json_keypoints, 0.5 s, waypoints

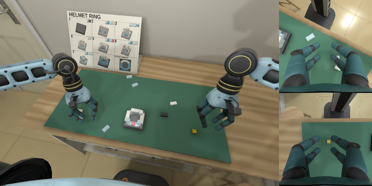R 353 -202 931, -37 1 -93, 1 100 1, 27, tips 19 -22 131, 19 21 131, -19 22 131, -19 -22 131. L 320 269 879, -34 -17 -93, -43 90 -1, 27, tips 19 22 131, 19 -22 131, -19 -22 132, -19 22 131. Base. Head 10 53. Camera 126 14 1358, 59 10 -80, 17 -98 0
{"right": {"points": [397.8, -203.6, 1042.6, 353.0, -225.8, 931.1, 353.6, -179.0, 931.4], "thumb": [18.6, -21.6, 131.1], "index": [18.6, 21.5, 131.2], "middle": [-18.6, 21.9, 131.2], "ring": [-18.6, -21.8, 130.8]}, "left": {"points": [361.1, 288.9, 990.1, 310.4, 290.0, 878.8, 330.6, 247.3, 879.2], "thumb": [18.6, 21.9, 131.4], "index": [18.6, -21.5, 131.1], "middle": [-18.6, -22.2, 131.7], "ring": [-18.6, 21.9, 131.2]}, "base": [0.0, 0.0, 0.000], "head": [0.175, 0.932]}

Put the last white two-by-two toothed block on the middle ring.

{"right": {"points": [398.0, -204.0, 1042.2, 353.2, -226.1, 930.6, 353.7, -179.2, 931.0], "thumb": [18.6, -22.0, 131.3], "index": [18.6, 21.6, 131.2], "middle": [-18.6, 22.6, 131.2], "ring": [-18.6, -21.9, 130.7]}, "left": {"points": [356.2, 342.5, 957.5, 305.4, 337.0, 846.4, 331.7, 297.8, 846.3], "index": [18.6, -21.6, 131.0], "middle": [-18.6, -21.5, 131.0], "ring": [-18.6, 21.6, 131.6]}, "base": [0.0, -0.1, 0.000], "head": [0.177, 0.932]}
